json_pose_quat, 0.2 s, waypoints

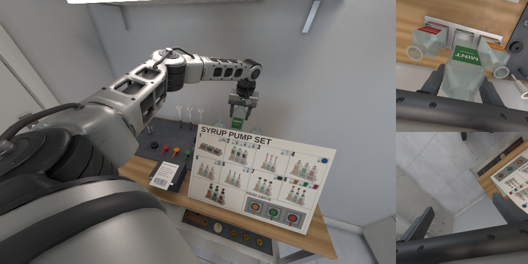R 371 -283 432, 0 0 -100, 0 100 0, 110. L 608 289 215, 14 6 -99, -41 91 0, 59. Base. Head 44 40. Camera 101 60 549, 55 54 -64, 70 -71 0
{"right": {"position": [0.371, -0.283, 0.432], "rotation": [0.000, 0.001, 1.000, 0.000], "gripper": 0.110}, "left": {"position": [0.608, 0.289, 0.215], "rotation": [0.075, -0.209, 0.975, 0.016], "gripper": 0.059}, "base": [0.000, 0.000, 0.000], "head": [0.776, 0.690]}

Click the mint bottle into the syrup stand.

{"left": {"position": [0.609, 0.286, 0.185], "rotation": [0.075, -0.205, 0.976, 0.016], "gripper": 0.049}, "head": [0.773, 0.690]}
